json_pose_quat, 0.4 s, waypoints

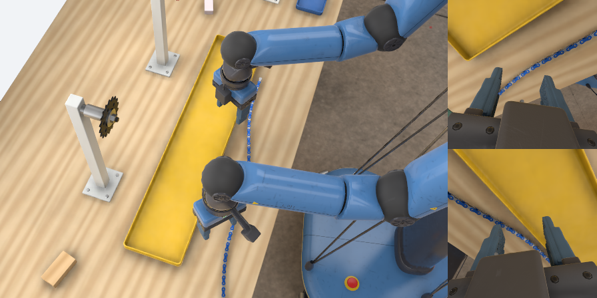R 531 -58 77, 0 0 -100, 77 -63 0, 56. L 526 244 91, 0 0 -100, -80 -60 0, 56. Camera 515 649 1157, 2 -48 -88, -99 -12 5
{"right": {"position": [0.531, -0.058, 0.077], "rotation": [0.002, 0.904, 0.427, 0.000], "gripper": 0.056}, "left": {"position": [0.526, 0.244, 0.091], "rotation": [0.002, -0.895, 0.446, 0.001], "gripper": 0.056}}

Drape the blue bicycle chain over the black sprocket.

{"right": {"position": [0.507, -0.033, 0.068], "rotation": [0.000, 0.789, 0.615, -0.001]}, "left": {"position": [0.508, 0.215, 0.073], "rotation": [0.002, -0.768, 0.640, 0.001]}}
